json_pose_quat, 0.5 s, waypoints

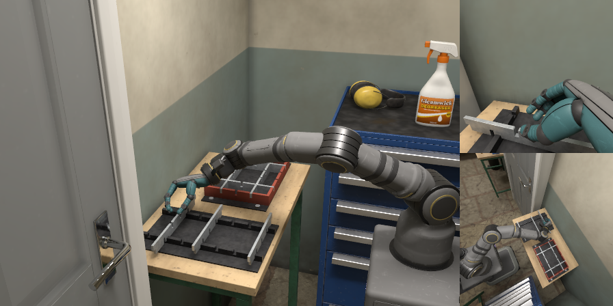R 668 113 65, 10 75 -65, 99 -9 6, 16, tips 13 25 105, 20 54 105, 5 54 105. Base. Camera 173 1078 731, 30 -85 -43, -95 -32 -2
{"arm": {"position": [0.668, 0.113, 0.065], "rotation": [0.261, -0.662, -0.623, -0.324], "gripper": 0.016, "thumb": [0.013, 0.025, 0.105], "index": [0.020, 0.054, 0.105], "middle": [0.005, 0.054, 0.105]}, "base": [0.000, 0.000, 0.000]}

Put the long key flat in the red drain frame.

{"arm": {"position": [0.668, 0.114, 0.032], "rotation": [0.261, -0.663, -0.622, -0.325], "gripper": 0.007, "thumb": [0.013, 0.031, 0.105], "index": [0.020, 0.049, 0.105], "middle": [0.005, 0.049, 0.105]}}
